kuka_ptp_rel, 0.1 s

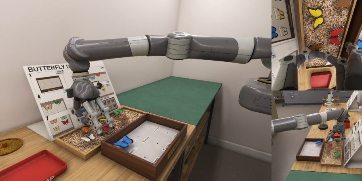R joints -19 86 73 39 146 -106 85, 625 461 853, -14 -1 -99, -99 -8 14, 0, tips 0 -10 158, 30 99 174, 0 7 160, -30 98 174. Torso joints 765. Base. Camera 132 819 1156, 57 -78 -26, -80 -60 5

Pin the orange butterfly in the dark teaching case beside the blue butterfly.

PTP_REL {A1 -0.03, A2 -0.16, A3 0.02, A4 -0.04, A5 0.18, A6 -0.21, A7 0.10}
GRIP(0.4)
